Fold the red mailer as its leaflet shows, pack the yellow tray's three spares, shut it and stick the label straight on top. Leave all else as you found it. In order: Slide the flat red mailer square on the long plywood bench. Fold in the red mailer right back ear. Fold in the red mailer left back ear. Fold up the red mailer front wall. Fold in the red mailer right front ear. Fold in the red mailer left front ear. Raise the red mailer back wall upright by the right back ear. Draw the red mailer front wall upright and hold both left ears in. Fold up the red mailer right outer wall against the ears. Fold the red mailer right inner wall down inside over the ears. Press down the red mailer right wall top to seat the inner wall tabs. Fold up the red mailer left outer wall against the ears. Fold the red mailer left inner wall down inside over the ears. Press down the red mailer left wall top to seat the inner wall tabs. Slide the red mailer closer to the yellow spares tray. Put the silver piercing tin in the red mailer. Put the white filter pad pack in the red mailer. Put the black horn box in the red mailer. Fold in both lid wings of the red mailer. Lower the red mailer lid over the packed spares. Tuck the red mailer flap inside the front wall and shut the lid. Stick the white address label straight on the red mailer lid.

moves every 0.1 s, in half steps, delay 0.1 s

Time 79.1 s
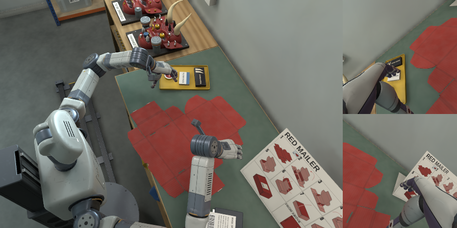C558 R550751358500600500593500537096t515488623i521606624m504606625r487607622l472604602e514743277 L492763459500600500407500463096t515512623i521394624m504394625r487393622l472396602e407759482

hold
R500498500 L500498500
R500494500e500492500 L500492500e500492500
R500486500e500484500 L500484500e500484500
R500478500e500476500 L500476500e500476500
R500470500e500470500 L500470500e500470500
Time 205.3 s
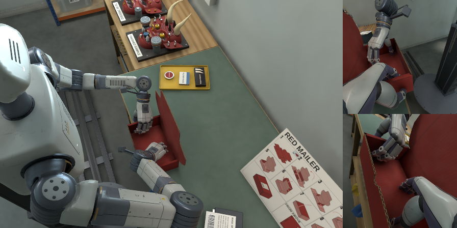C558 R480793374500600500546500589079t514501625i521595625m504595624r487596622l472597606e510701293 L457789411461589478460505592027t517469622i521427625m504426625r488427621l472421610e390740443

R501518492 L520416508503496499500t499518501i500491500r500490500
R499508493500502500500t501498500i500501500m500502501r500501500l500501500 L520418508507490488500l500498499
R498496495500504500500t501496500i500503500m500504501r500503500l500502499e500498500 L514446508513486479500t500501500m500498500e467492508
R496490505500512500500t501495500i500503500e498502510 L504470517517482474500e449494503
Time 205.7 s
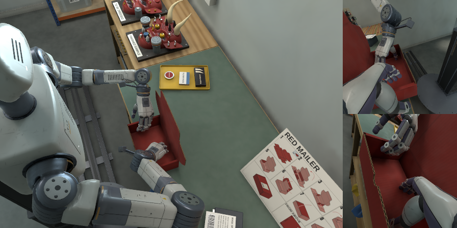C558 R480793374500600500547500588082t514499625i521596625m504596625r487597622l472597606e509701293 L461775412468593480456504590064t515493624i521414625m504414625r488413622l473414610e387737447

R494490519500520500500t500496500i500502500m500502500r500503499l500503499 L494480530517480473500l499496499
R490496530500528500500i500501500 L482488560516476476500
R490500537500532500500 L475494589516474483500
R489504539500536500500 L471498605513474488500l500499500
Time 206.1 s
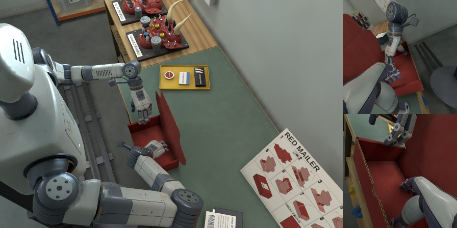C558 R479791378500600500560500580090t515494625i521599625m504599625r487600621l472599605e507706298 L460771421487599489443502582064t515493624i521414625m504413625r488413622l473411609e373733449

R491504537500536500500e476536549 L472498607513474490500
R493504538500536500500e474534550 L471498609513474490500
R496504537501534498500e472530547 L475498606513474490500e449478499
R513504531501522498500e484516530 L491502593510470491500
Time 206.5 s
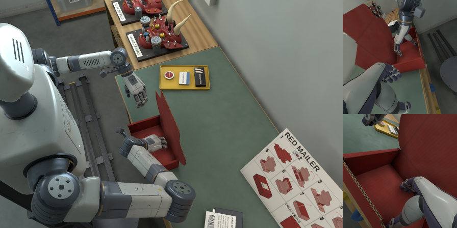C558 R478792386500600500578500562090t515494625i521599625m504599625r487600621l472600605e502713307 L454770444496600496429500570065t515493624i521414625m504413625r488413622l473411609e360727452

R539502526e501494513 L512504578507466494500
R556500522e511482504 L532506565504462500500
R560500522500498500500 L547508555502460501500
R560502522 L552510549502460501500
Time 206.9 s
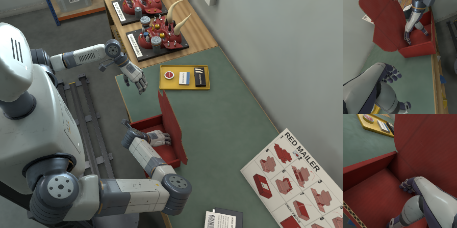C558 R485792391501600500582499557090t515494625i521599625m504599625r487600621l472600605e503711310 L458771460500600500413500550065t515493624i521414625m504413625r488413622l473411609e362728451

R558502523500498500500 L550508548503460499500
R556500522e508482507 L548506547501462498500
R556498522500498500500r500500501e509480510 L548508547500462500500
R558500523e506484511 L552508549500460500500
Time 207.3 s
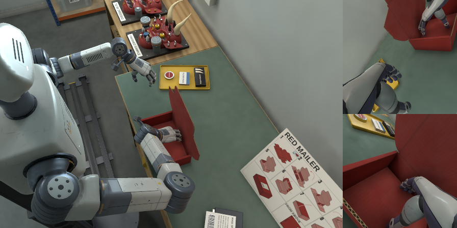C558 R497792396500600500582500558090t515494625i521599625m504599625r487600621l472600605e504708311 L468772470500600500403500524065t515493624i521414625m504413625r488413622l473411609e371732450

R552500521500498500500t500503500i500495500m500495500r500494500l500499501e505488509 L552508549500460500500
R519482506t500511500i500487500m500488500r500489500l501493503e509486499 L550508548503460499500
R479460487i500488500m500488500r500489500l501491504e513482484 L550508548503460499500
R467432474t500509499i500495500m500495500r500495500l500490503e519470473 L548506547502460501500
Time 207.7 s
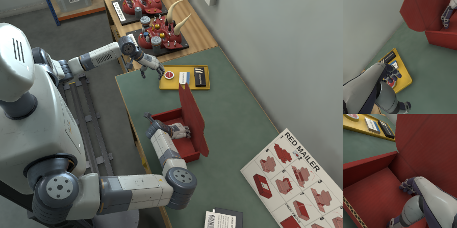C558 R504790399500600500581500559074t515501625i521590625m504591625r487592622l473594607e506705311 L478774480500600500400500495065t515493624i521414625m504413625r488413622l473411609e381735449

R480412470t500500499r500495500e526456467 L548506547500460500500
R496406468503502499500t501508500i500493500m500496500r500496500l500497500e528450462 L550508546500460500500
R505414465506504496500t500503500i500497500m500496500e523456458 L550510546503460499500
R516430455513510490500t501515500i500494500m500496500e517470442 L552508549503460499500
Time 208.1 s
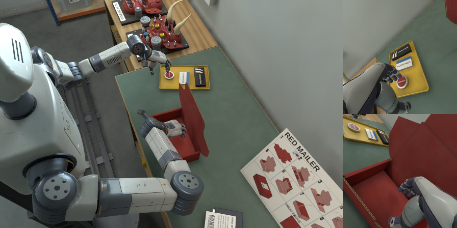C558 R500772393501600502581498558061t515508624i521584625m504586625r487586622l472587609e511696303 L489775490500600499406500467065t515493624i521414625m504413625r488413622l473411609e394737447

R525450443517514483500t499500500i500501500m500499500e509488430 L546506547502462501500
R532462437523516479500t500498500e501500423 L531502530502474501500
R536468437524518477500m500501500e495506421 L513502512
R536472437524518477500t500497500i500501500e491506425
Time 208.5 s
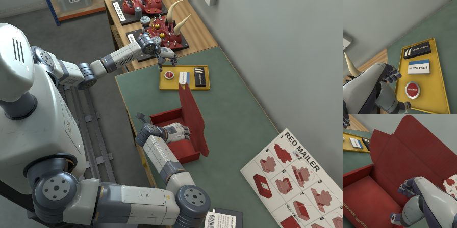C558 R506761382514598515585480548057t515511625i521583625m504584625r487585622l473587609e512695288 L497776498500600500415500447065t515493624i521414625m504413625r488413622l473411609e404736446

R534474438523518479500e488506428
R535474441526518478500e485506429
R537472440526518478500
R535474439524518477500
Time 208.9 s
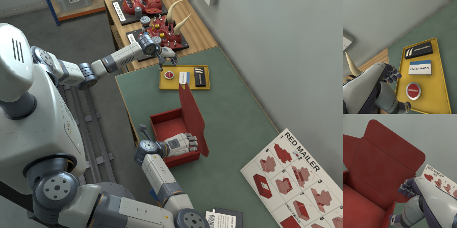C558 R515755370532590529586460532060t515509625i521584625m504585625r487585622l473587609e509696273 L496777498500600500415500447065t515493624i521414625m504413625r488413622l473411609e404736446

R535474439524518477500
R535474439524518477500e479502446
R536474441526518478500e481498451 L500500500
R539474447523518479500e482498458
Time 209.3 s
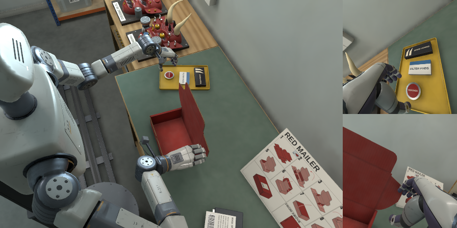C558 R523749357550578538581442512060t515509625i521584625m504585625r487585622l473587609e504696261 L496777498500600500415500447065t515493624i521414625m504413625r488413622l473411609e404736446

R545476453521516480500e484500465
R556480473517512485500e493494480
R569484500510508491500e504490500
R584484523e515484517
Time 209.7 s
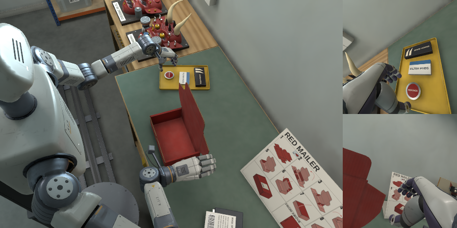C558 R533744350562565543574433496060t515509625i521584625m504585625r487585622l473587609e503695257 L496777497500600500415500447065t515493624i521414625m504413625r488413622l473411609e404736446

R590486534e518484525
R563490525e513488520
R526496510500500500500
hold
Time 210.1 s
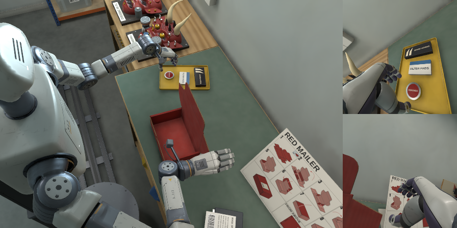C558 R548741355563565542573432495060t515509625i521584625m504585625r487585622l473587609e505693261 L497777498500600500415500447065t515493624i521414625m504413625r488413622l473411609e404736446

hold
R500500500
hold
hold
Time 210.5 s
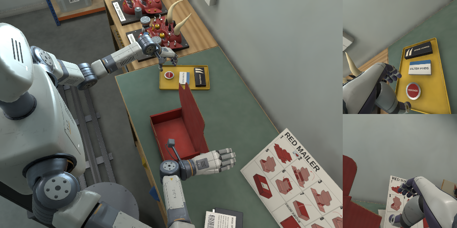C558 R548741355563564543573432495060t515509625i521584625m504585625r487585622l473587609e505693261 L496777498500600500415500447065t515493624i521414625m504413625r488413622l473411609e404736446

Re501502498 L500498500e500506500
R498498499e501506496 Le501512503
Re500512494 Le500520506
Re501516492 Le501526509
